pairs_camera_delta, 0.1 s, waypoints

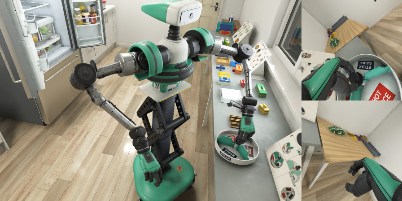R 18 350 904, 7 89 44, 49 36 -80, 29, tips 15 25 124, 23 69 125, 7 69 126, -10 40 66, -22 39 60. L 513 220 1170, -4 82 57, 20 -55 81, 27, tips 14 -24 124, 23 -66 125, 7 -65 125, -10 -42 57, -22 -41 52. Base. Camera 943, 2 -82 -58

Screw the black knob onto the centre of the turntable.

R: position x=+0 y=+0 z=-1 | L: position x=-1 y=+0 z=-4 rotation rx=-1.1 ry=+22.7 rz=+16.1 grip=-14 thumb thumb_x=+2 thumb_y=-15 thumb_z=-4 index index_x=-1 index_y=+5 index_z=-1 middle middle_x=+0 middle_y=+6 middle_z=-2 ring ring_x=+0 ring_y=+0 ring_z=+0 little little_x=+0 little_y=-1 little_z=-1 | base forward=+0 left=+0 turn_left=+0.0
